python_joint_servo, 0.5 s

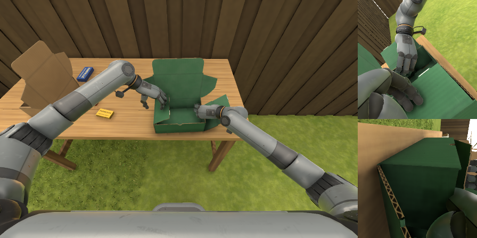R joints 17 43 -39 100 66 -26 -88, 616 -119 40, 78 11 -61, -10 99 5, 0, tips 17 40 122, 24 55 124, 6 56 124, -13 57 120. L joints 43 47 -41 92 91 -71 -49, 575 120 120, -1 -2 -100, -4 100 -2, 55, tips 17 -10 124, 27 -80 124, 6 -82 124, -16 -84 121. Torso joints 678. Base. Head 0 54. Camera 121 2 643, 59 0 -81, 0 -100 0
right.servo_j([0.296, 0.743, -0.673, 1.744, 1.155, -0.447, -1.541])
right.gripper.move(0.000)
right.move_thumb(0.017, 0.040, 0.122)
right.move_index(0.024, 0.055, 0.124)
right.move_middle(0.006, 0.056, 0.124)
right.move_ring(-0.013, 0.057, 0.120)
left.servo_j([0.751, 0.816, -0.717, 1.608, 1.594, -1.239, -0.863])
left.gripper.move(0.055)
left.move_thumb(0.017, -0.010, 0.124)
left.move_index(0.027, -0.080, 0.124)
left.move_middle(0.006, -0.082, 0.124)
left.move_ring(-0.016, -0.084, 0.121)
torso.move(0.678)
base.move(0.000, 0.000, 0.000)
head.move(0.002, 0.947)

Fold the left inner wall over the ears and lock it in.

right.servo_j([0.294, 0.746, -0.683, 1.729, 1.193, -0.418, -1.595])
right.move_thumb(0.018, 0.048, 0.120)
right.move_index(0.023, 0.048, 0.121)
right.move_middle(0.006, 0.055, 0.123)
right.move_ring(-0.014, 0.058, 0.120)
left.servo_j([0.764, 0.783, -0.750, 1.590, 1.554, -1.227, -0.844])
left.gripper.move(0.058)
left.move_index(0.027, -0.084, 0.125)
left.move_middle(0.006, -0.086, 0.125)
head.move(-0.001, 0.946)
